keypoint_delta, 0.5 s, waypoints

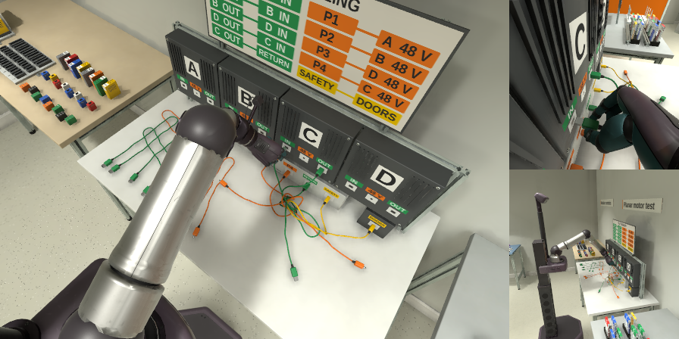R 106 789 605, 38 83 41, 73 0 -68, 2, tips 15 35 124, 16 59 125, 6 45 63, -10 43 56, -22 42 51. Base. Camera 1760, 2 83 56, 100 -3 0

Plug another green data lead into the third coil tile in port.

R502498506503505488495505493t503510497i501488497m500500500r500500500l501499501 B500500500
